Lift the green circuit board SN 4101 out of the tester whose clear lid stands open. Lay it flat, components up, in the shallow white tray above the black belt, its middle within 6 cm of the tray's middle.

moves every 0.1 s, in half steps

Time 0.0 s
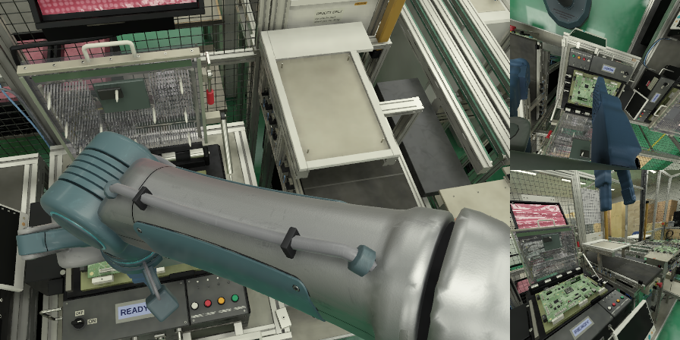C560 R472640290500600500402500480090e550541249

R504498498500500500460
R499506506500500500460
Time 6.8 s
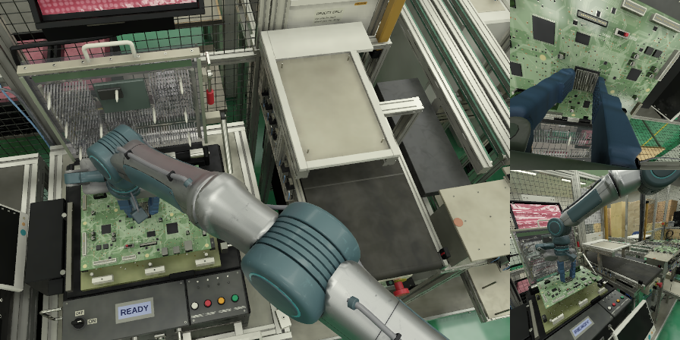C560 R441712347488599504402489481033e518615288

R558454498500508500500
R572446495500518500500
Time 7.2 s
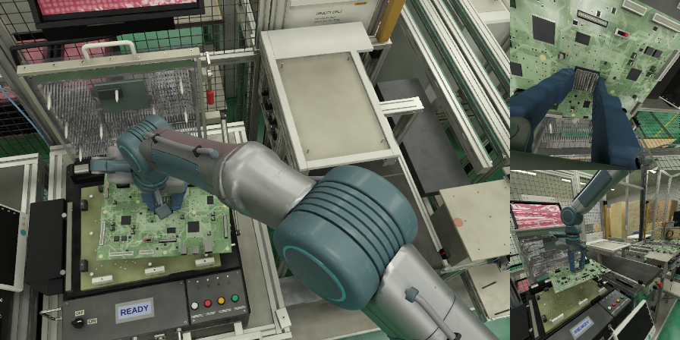C560 R454704346488599506401488491033e525593288

R596438493498530498500
R598440492500532498500
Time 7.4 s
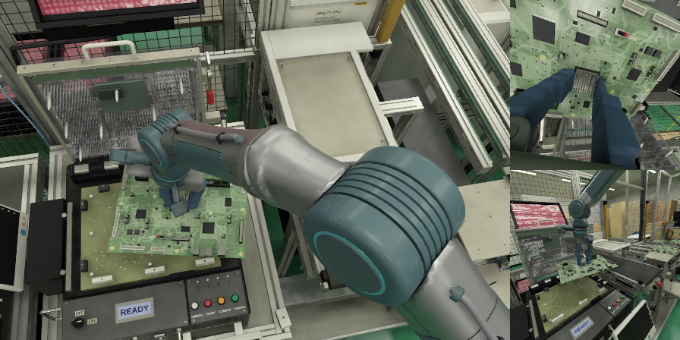C560 R466696346488599507401488505033e531582287

R600444494500534496500
R600448498498534496500
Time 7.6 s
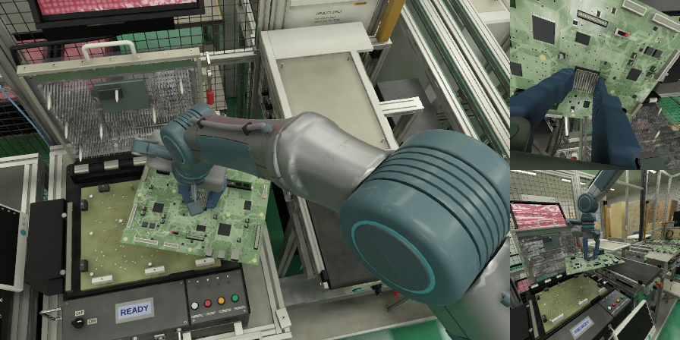C560 R474692345489599508402488515033e537573285

R601456508498536498500
R602462518500536498500
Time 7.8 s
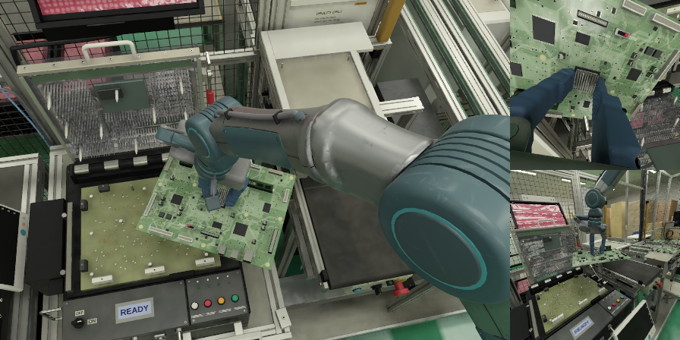C560 R487687346491599509406488531033e543566284

R600468532500536498500
R597474547500536498500
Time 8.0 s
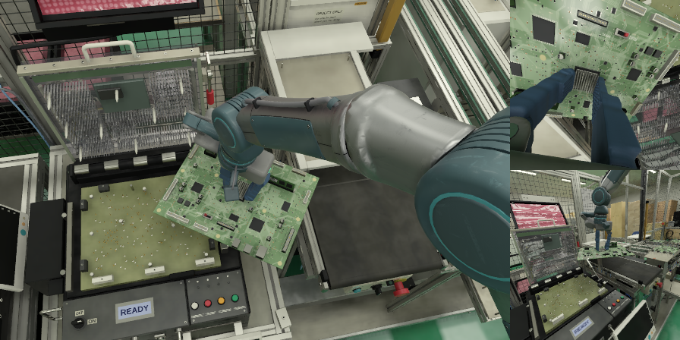C560 R497684350492599510410489543033e548562284

R592482559498536498500
R585484568500536498500
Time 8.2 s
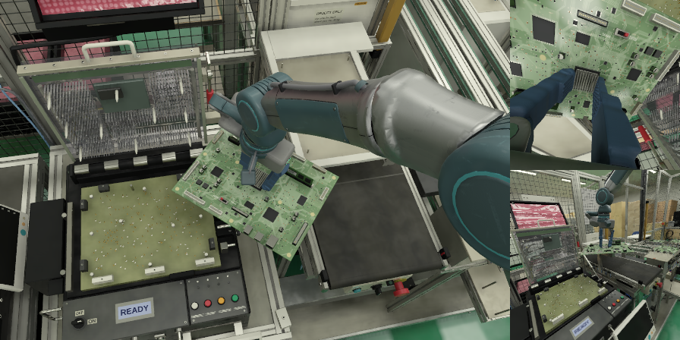C560 R504683355493599510415489551033e553561287

R581488572500538498500
R578490577502538500500
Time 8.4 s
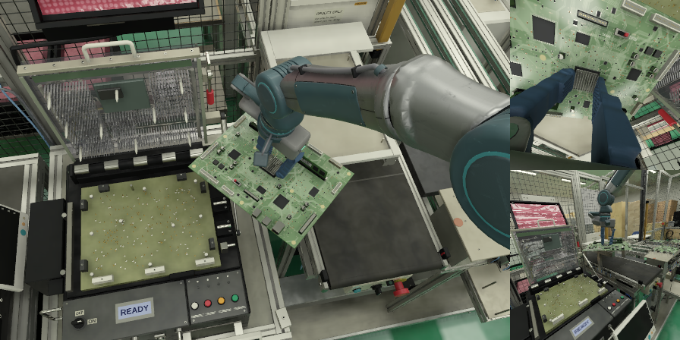C560 R515682365496599511425490565033e556562290

R576490581502536500500
R574492583502536500500
